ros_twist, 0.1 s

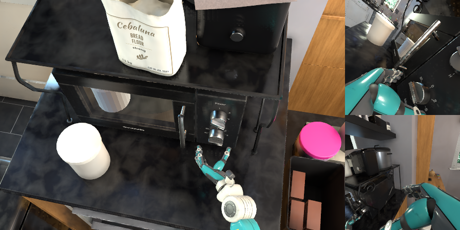R 340 -50 376, 2 84 -54, 100 2 8, 63, tips 10 -8 81, 14 69 82, 3 70 83, -8 70 80, -19 69 68. L 393 335 49, 100 0 -3, 1 -96 29, 63, tips 11 7 81, 14 -70 82, 3 -70 83, -8 -70 80, -18 -67 69. Camera 29 315 874, 47 15 -87, 21 -98 -6

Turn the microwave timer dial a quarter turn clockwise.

right_twist: {linear: {x: 0.000, y: 0.000, z: 0.000}, angular: {x: 0.00, y: 0.00, z: 0.00}}
right_gripper: {position: 0.063}
right_thumb: {thumb_x: 0.000, thumb_y: 0.000, thumb_z: 0.000}
right_index: {index_x: 0.000, index_y: 0.000, index_z: 0.000}
right_middle: {middle_x: 0.000, middle_y: 0.000, middle_z: 0.000}
right_ring: {ring_x: 0.000, ring_y: 0.000, ring_z: 0.000}
right_little: {little_x: 0.000, little_y: 0.000, little_z: 0.000}
left_twist: {linear: {x: -0.150, y: 0.002, z: 0.056}, angular: {x: 0.00, y: 0.51, z: -0.01}}
left_gripper: {position: 0.063}
left_thumb: {thumb_x: 0.000, thumb_y: 0.000, thumb_z: 0.000}
left_index: {index_x: 0.000, index_y: 0.000, index_z: 0.000}
left_middle: {middle_x: 0.000, middle_y: 0.000, middle_z: 0.000}
left_ring: {ring_x: 0.000, ring_y: 0.000, ring_z: 0.000}
left_little: {little_x: 0.000, little_y: 0.000, little_z: 0.000}
